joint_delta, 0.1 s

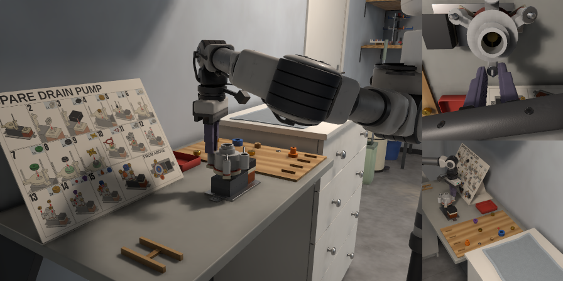R joints -61 102 78 118 74 94 -53, 659 3 112, 1 0 -100, 9 100 0, 17. Torso joints 614. Base. Camera 419 858 363, 26 -93 -26, -96 -27 1

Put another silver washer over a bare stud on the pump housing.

R500500500500500500500514
